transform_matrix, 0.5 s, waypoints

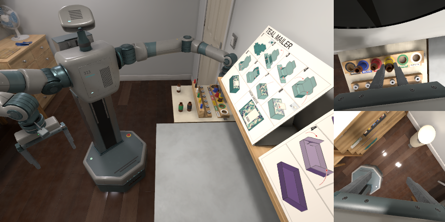R 436 -372 236, 0 0 -100, 0 -100 0, 128. L 563 671 93, 0 0 -100, 75 -67 0, 32. Base. Camera 1061 -334 856, -55 51 -66, 68 73 0
right matrix: 1.000 0.000 -0.001 0.436 0.000 -1.000 0.001 -0.372 -0.001 -0.001 -1.000 0.236; gripper: 0.128
left matrix: 0.666 0.746 -0.001 0.563 0.746 -0.666 -0.002 0.671 -0.002 0.001 -1.000 0.093; gripper: 0.032
base: 0.000 0.000 0.000

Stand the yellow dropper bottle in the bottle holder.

right matrix: 1.000 -0.001 -0.001 0.436 -0.001 -1.000 0.001 -0.372 -0.001 -0.001 -1.000 0.235
left matrix: 0.665 0.747 0.004 0.563 0.747 -0.665 0.001 0.670 0.003 0.002 -1.000 0.086; gripper: 0.000
base: 0.000 0.000 -0.001
